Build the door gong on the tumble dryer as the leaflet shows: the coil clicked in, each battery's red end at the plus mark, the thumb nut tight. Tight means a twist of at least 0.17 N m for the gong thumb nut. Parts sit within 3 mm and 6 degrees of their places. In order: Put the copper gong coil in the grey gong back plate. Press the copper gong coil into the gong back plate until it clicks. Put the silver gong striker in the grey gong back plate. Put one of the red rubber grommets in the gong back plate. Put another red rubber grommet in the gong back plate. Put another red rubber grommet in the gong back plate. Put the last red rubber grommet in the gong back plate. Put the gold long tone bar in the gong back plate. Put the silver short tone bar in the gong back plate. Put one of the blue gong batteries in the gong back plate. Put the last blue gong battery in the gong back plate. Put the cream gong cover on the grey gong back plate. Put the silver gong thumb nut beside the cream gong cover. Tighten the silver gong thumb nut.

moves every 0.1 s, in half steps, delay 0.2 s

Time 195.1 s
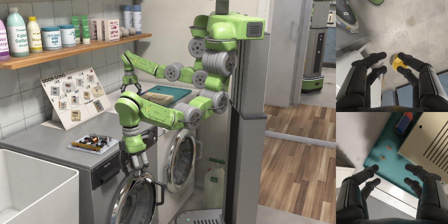C520 R443659779501597524598494518058t518463646i518537647m482537647r482464647e510610729 L470655525505600494563492423024t518520647i518480647m482480646r482520646e518620578

R527502607505448507500
R527502605505448509500
R526504599503452508500
R522504593503456506500
R519502583501460506500
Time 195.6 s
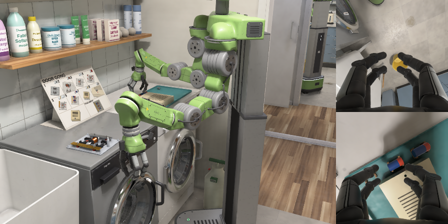C520 R449660807485596525579497561058t518463646i518537647m482537647r482464647e514611739 L470655525505600494563492423024t518520647i518480646m482480646r482520646e518620578

R518500572501466506500
R516500560501472506500
R513500546502476504500
R510500533502484502500
R508498523502490502500
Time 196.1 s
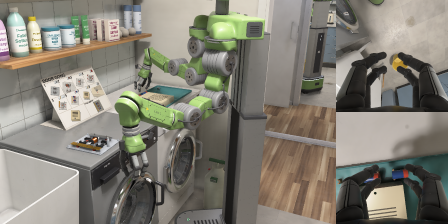C520 R453661828473595518553500585058t518463646i518537647m482537647r482464647e514608754 L470655525505600494563492423024t518520647i518480647m482480646r482520646e518620578

hold
hold
hold
hold
R502498500
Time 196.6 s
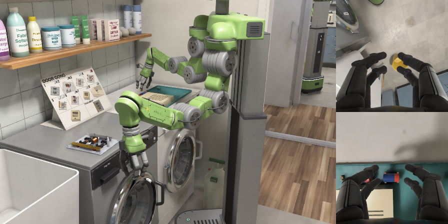C520 R455661834470594516545500589058t518463646i518537647m482537647r482464647e514606758 L470655525505600494563492423024t518520647i518480647m482480646r482520646e518621578

hold
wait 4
R502500496
hold
R502498496
hold
